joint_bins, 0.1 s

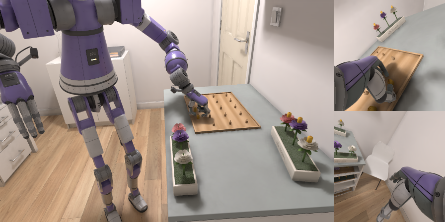R joints 0 96 -1 136 49 -53 63, 379 -302 273, 0 0 -100, 100 0 0, 96, tips 15 -12 123, 21 106 124, 4 106 125, -13 107 122. L joints 5 56 -29 107 3 -57 81, 354 356 16, 0 0 -100, -87 -49 0, 14, tips 17 -26 106, 17 -68 108, 6 -43 74, -10 -41 66. Torso joints 508. Base. Camera 994 -301 542, -72 52 -47, 61 79 -6

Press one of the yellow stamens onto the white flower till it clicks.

128 128 128 128 128 128 128 255 128 128 128 128 128 128 128 128 128 128 128 128 128 128 128 128 128 128 128 38 128 128 128 128 128 128 128 128 128 128 128 128 128 128 128 128
